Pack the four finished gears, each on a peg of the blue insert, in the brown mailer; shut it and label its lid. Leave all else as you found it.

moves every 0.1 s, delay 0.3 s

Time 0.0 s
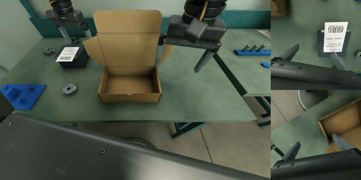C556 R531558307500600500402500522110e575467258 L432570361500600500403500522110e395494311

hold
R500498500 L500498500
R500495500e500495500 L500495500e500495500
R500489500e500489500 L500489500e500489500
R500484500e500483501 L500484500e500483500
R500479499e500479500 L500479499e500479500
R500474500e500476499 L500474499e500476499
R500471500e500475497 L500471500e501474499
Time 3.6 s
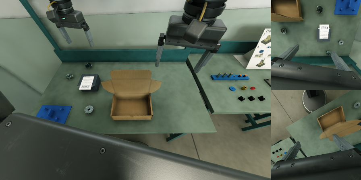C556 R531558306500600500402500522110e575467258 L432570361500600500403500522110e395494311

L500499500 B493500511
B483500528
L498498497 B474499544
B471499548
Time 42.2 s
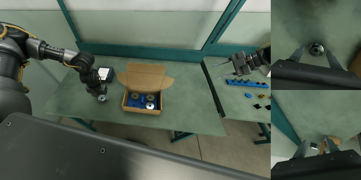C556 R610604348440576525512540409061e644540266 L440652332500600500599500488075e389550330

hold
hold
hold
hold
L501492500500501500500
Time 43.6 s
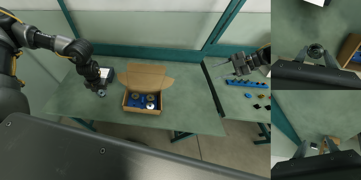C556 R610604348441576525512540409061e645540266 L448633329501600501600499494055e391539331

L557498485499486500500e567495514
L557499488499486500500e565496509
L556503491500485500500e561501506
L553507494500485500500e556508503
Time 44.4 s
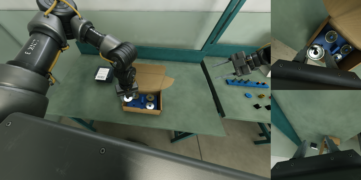C556 R610604348440576525512540409061e644540266 L489633320499600500595501532055e438536342

hold
hold
hold
hold
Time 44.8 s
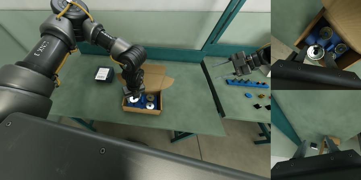C556 R610604348440576525512540409061e645540266 L496634319500600500592500538055e447538342

hold
hold
L499499500
L498499500
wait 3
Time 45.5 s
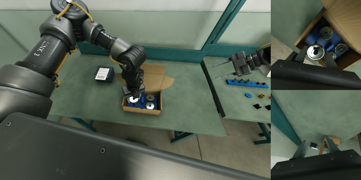C556 R610604348440576525512540409061e645540266 L496634319500600500592500538055e446538342

L501509500500499500500
L501519501499499500500
L501527500
L500526500
L500520500
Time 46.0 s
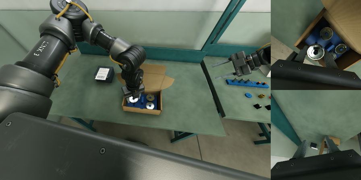C556 R610604348440576525512540409061e645540266 L496635320500600501592500539055e446538342

L500514500
L500509499
L500509499
L500513500
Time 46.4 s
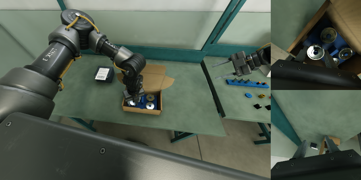C556 R610604348440576525512539409061e644540266 L496645320500600499592500539055e447547342

L500515500
L500511500
hold
hold
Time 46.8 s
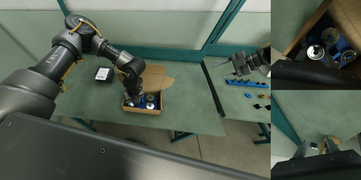C556 R610604348440576525512540409061e645540266 L496649320500600500592500539055e448551343

hold
hold
L499502499500500500510
L499502499501500500507
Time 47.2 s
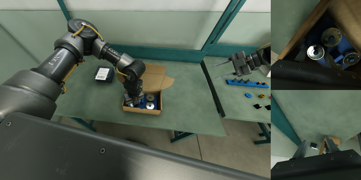C556 R610604348440576525512540409061e645540266 L496652320500600499592500539055e448553343

hold
L499501499
L500497500
L500492500
L500482498e500482500
L499472497500499500469
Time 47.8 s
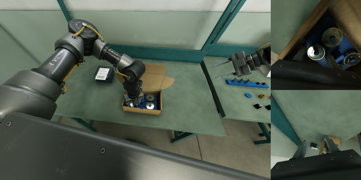C556 R610604348440576525512540409061e644540266 L496652320500600500592500539062e448553343

L496459497
L492451498
L485446503500499500500
L478448508499498500500
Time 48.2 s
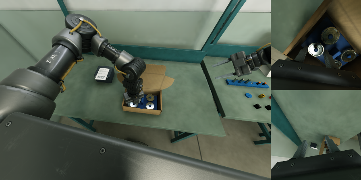C556 R610604348440576525512540409061e645540266 L496646319500600500592500539047e448548342

L470452515499497500500e455460492
L465456519499497500500e450464489
L462458521499497500500e447468486
L462460521499497500500e449467481
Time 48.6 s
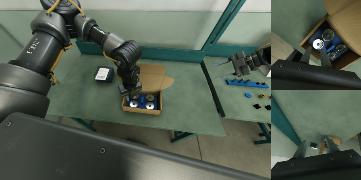C556 R610604348440576525512540409061e644540266 L491627320500600500591500541031e439533341

L463461523498496500500e452466477
L467461526498495499500e456471476
L479464533495493496500e463485482
L493469541493491492500e474496490
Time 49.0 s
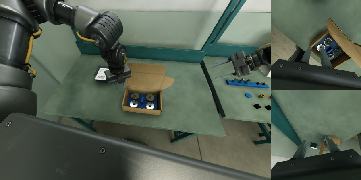C556 R610604348440576525512540409061e645540266 L477611327501600499590500545031e420519336

L512480545490489489500e492507501
L527490545489488487500e507513509
L538499541488488486500e518520515
L544502538488488486500
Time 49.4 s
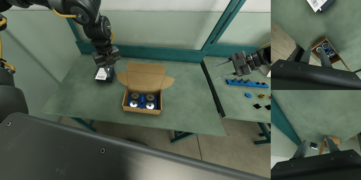C556 R610604348440576525512540409061e645540267 L468596340507600494585498552031e406512329

L547506532488487486500
L549509528489487486500
L551513524489486486500
R498500500 L553515521488486487500
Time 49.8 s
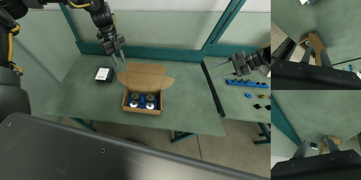C556 R610604348440576525512540409061e644540266 L480594355526595481575493566031e410518333

R492502503 L556516519487486487500
R483505507 L556516517488487487500
R472508512500500499500 L555516517488487487500
R466509515 L551515515489487488500
